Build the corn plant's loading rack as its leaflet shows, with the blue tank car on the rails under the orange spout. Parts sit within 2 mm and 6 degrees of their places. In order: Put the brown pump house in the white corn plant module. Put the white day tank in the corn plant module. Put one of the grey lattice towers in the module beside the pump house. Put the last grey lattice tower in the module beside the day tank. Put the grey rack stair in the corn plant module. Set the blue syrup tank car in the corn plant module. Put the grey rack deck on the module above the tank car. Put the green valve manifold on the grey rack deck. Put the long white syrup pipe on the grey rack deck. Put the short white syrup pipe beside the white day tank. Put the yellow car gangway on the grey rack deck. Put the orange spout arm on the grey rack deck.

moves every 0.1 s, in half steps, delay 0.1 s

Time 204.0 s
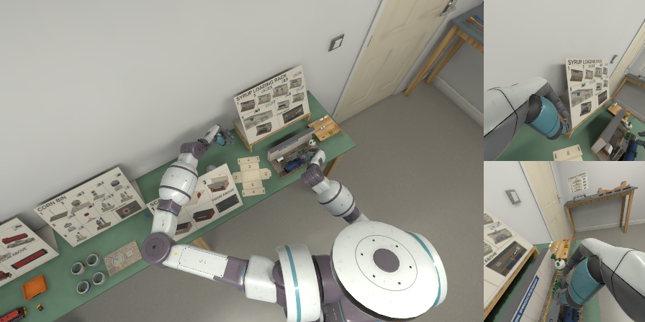C565 R573851424465572560589507545024t521527653i522589655m509554592e647862315 L470813427570571508511501401000t522456653i524428655m509445593e410772285

R500500500m500500501
hold
R506496506499496498500t500504500i500496500
R513490516500490496500t500505500i500494500
R523480531499482494500t500505500i500494500
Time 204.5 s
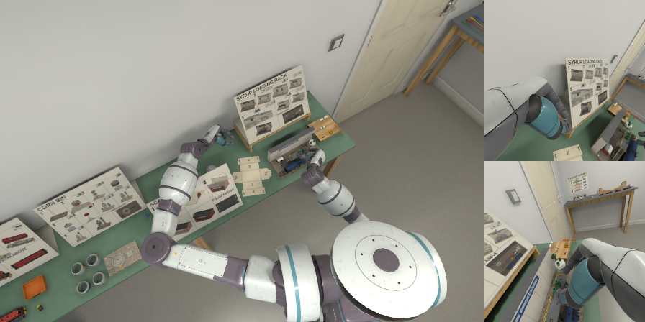C565 R573851424464572559589506546023t521528653i523588655m509554592e647862315 L470813427570571508511501401000t522456653i524428655m509445593e410772285

R534476543495472491500t500504500e563470537
R540468553493466490500i501496499e575458546
R545464558494462489500t499500500i500499500e578452549
R545462558494462489500t500501500i500498500e575448546
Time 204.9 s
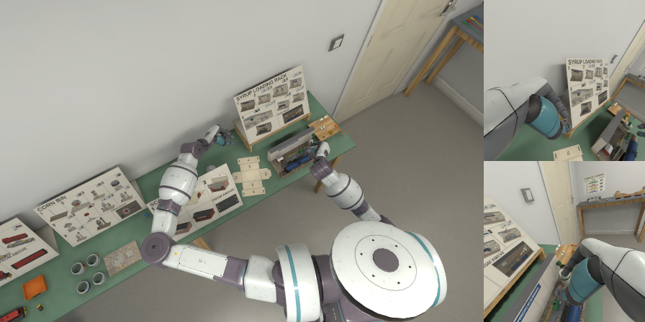C565 R579847432459576551580503560014t522534653i523582655m509554593e658856322 L470813427570571508511501401000t522456653i524428655m509445593e410772285

R546464559493462488500t500504499i500495499m500500499
R544458560494460489500t500501500i500501500m500500501
R546462559494460489500i500502500
R545464558494462489500m500500501
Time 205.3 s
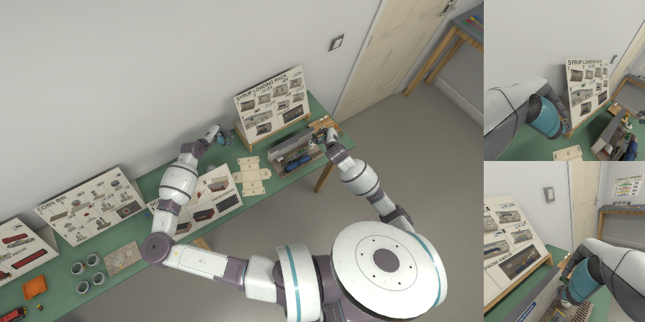C565 R587839444454582535561501579010t522536653i523578654m509554592e671845332 L470813427570571508511501401000t522456653i524428655m509445593e410772285

R542462557494466489500
R535468547495470491500
R525478534497478495500
R515488519498486496500
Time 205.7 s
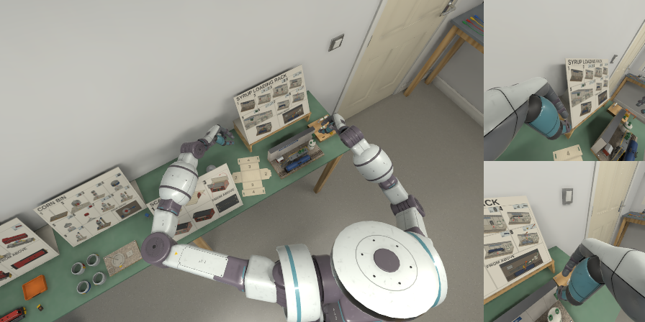C565 R595833455453586520540501591013t521535653i523581655m509554593e681834341 L470813427570571508511501401000t522456653i524428655m509445593e410772285

R506494508
hold
R500500500
hold
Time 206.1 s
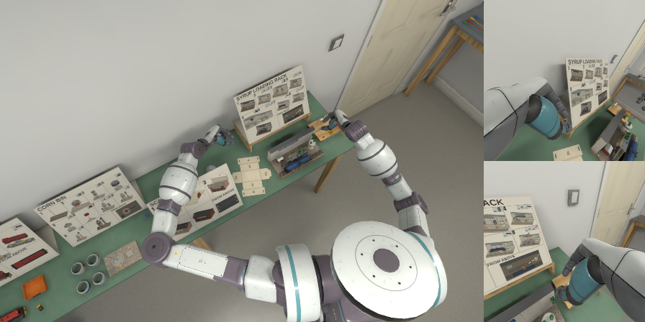C565 R597831457453587516535501594013t521535653i523581655m509554593e682831343 L470813427570571508511501401000t522456653i524428655m509445593e410772285

B503501500
B511505500
B517508500
B516508500
hold
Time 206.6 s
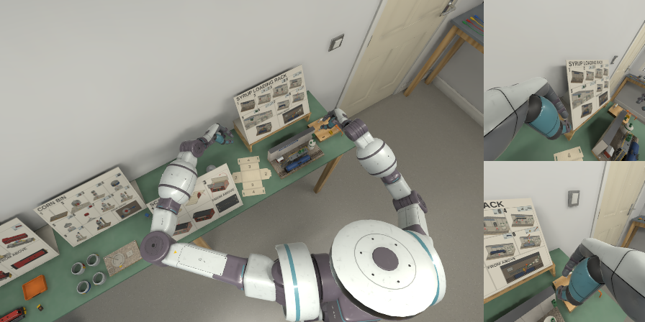C565 R596830460453587517535500594013t521535653i523581655m509554593e680831346 L468812429570571508511501401000t522456653i524428655m509445593e408772288

hold
hold
R508490489501500502500
hold
